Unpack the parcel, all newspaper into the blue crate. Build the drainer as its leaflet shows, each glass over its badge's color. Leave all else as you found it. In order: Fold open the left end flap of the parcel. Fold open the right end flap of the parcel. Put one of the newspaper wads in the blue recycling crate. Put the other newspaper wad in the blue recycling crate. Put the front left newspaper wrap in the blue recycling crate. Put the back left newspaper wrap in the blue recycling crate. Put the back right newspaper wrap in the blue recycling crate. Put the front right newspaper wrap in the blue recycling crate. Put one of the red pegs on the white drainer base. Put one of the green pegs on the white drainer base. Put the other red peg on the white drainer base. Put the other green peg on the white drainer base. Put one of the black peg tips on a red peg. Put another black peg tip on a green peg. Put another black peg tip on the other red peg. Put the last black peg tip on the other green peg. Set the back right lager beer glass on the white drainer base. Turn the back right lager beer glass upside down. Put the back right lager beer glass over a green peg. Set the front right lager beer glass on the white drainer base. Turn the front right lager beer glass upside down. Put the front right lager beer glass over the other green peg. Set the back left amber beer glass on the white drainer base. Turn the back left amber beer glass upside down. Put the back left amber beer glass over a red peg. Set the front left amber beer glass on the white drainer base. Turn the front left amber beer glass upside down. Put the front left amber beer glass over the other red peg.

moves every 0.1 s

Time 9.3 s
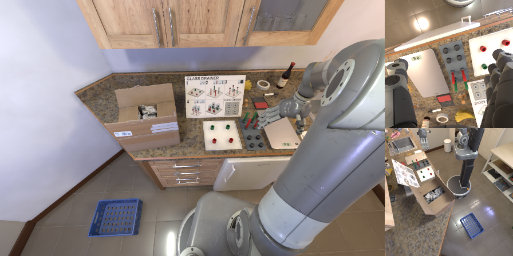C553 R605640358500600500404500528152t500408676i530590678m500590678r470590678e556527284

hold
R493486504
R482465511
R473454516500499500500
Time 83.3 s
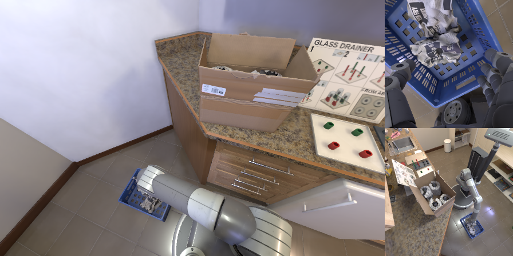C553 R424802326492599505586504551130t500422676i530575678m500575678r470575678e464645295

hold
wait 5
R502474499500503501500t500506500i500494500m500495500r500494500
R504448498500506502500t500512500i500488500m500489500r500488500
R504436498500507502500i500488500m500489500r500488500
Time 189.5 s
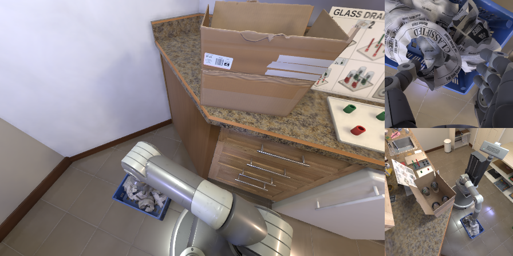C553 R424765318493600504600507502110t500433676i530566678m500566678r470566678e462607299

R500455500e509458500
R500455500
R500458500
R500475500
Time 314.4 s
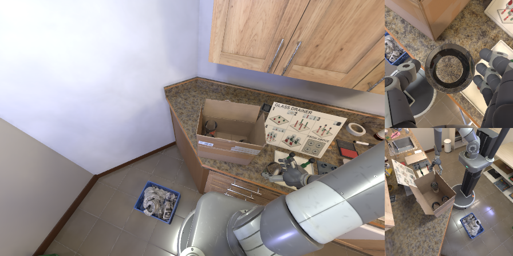C553 R616701326475578558592500540109t500433676i530565678m500565678r470565678e610551283

R502519497524501510500
R501518497524500510500t500505500i500498500m500498500r500499500
R501517498524500510500t500507500i500490500m500490500r500490500
R501517499525501510500r500489500
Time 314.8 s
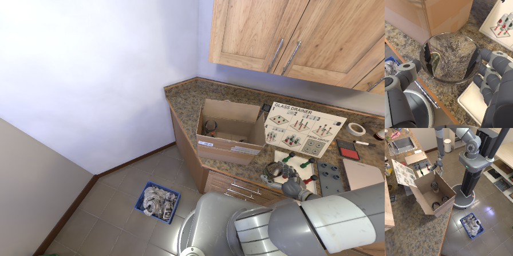C553 R616708326465550580592500540104t500436676i530563678m500563678r470563678e632575268

R501517499525501510500t500503500i500495500m500496500r500496500
R501517498523501510500i500497500m500496500r500496500e523573467
R501518499521501509500i500498500m500498500e514571472
R500518500521501509500t500502500i500496500m500496500r500496500e508573472
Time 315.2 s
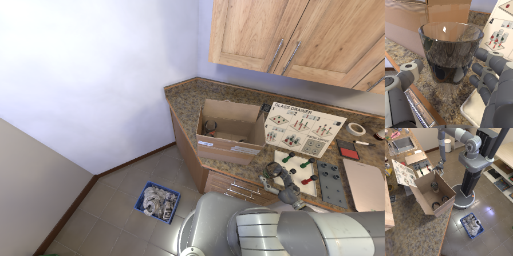C553 R616715326461515591592499539094t500438676i530556678m500556678r470556678e643606253

R499512500515500506500t500505500i500495500m500495500r500496500
R500506499506500503500t500506500i500495500r500496500
Ri500495500m500495500r500495500
R500500501500501500500t500504500i500495500m500495500r500495500
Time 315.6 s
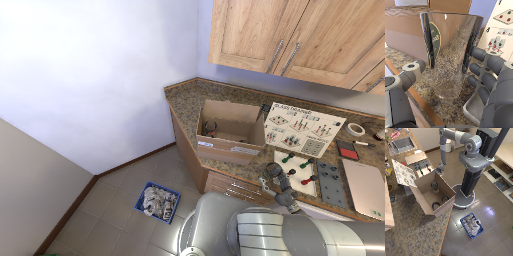C553 R616719326461500592592500539085t500443676i530551678m500551678r470551678e644622248

Rt500504500i500495500m500495500r500495500
Rt500504500i500495500m500495500r500495500
Rt500505500i500495500m500495500r500495500
Rt500505500i500500499m500495500r500495500
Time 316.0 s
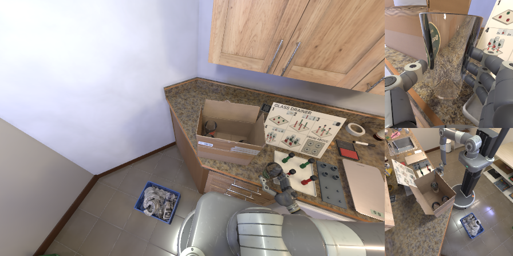C553 R616719326461500592592500539075t500447676i530546678m500545678r470546678e644621248

Rt500505500i500501500m500495500r500495500
Rt500505500i500501500m500495500r500495500
Rt500505500m500500499r500494500
Rt500505500m500501500r500494500
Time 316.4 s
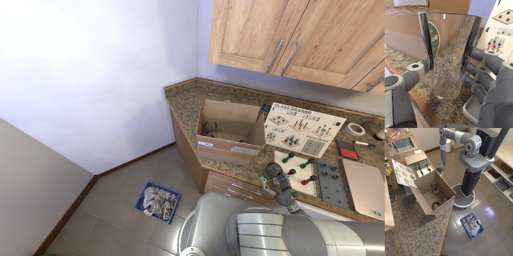C553 R616719326461500592592500539068t500451676i530547678m500543678r470540679e644621248

Rt500499500r500499500
Rt500504499i500498500m500496500r500498499
Rt500510498i500495499m500493499r500494498
Rt500516497i500492499m500490498r500491498
hold
Rt500516498i500492500m500491499r500491499
Rt500515498
hold
R500499499i500493499
R500490499496500509500
